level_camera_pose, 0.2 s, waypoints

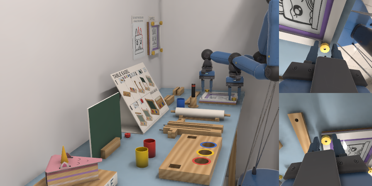R 422 462 2109, 0 100 0, 97 0 -26, 39. L 532 463 1871, 0 100 0, 96 0 -27, 39. Base. Camera 505, -1 22 98, 100 3 0
R605616777500600500597500474039 L633616718500600500596500473039 B500500500

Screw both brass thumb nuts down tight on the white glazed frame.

R605615777500600500596500473039 L633615718
